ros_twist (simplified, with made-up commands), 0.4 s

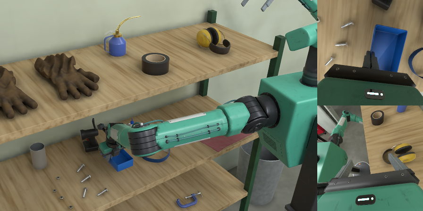R 523 -48 1626, -18 71 -68, 98 18 -7, 110. L 499 661 969, 34 8 -94, 21 -98 0, 2. Camera -849 1052 2085, 78 -37 -51, -40 -91 4

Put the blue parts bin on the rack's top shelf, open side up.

right_twist: {linear: {x: 0.000, y: 0.000, z: 0.000}, angular: {x: 0.00, y: 0.00, z: 0.00}}
right_gripper: {position: 0.110}
left_twist: {linear: {x: -0.053, y: 0.024, z: 0.026}, angular: {x: -0.01, y: -0.01, z: 0.18}}
left_gripper: {position: 0.004}
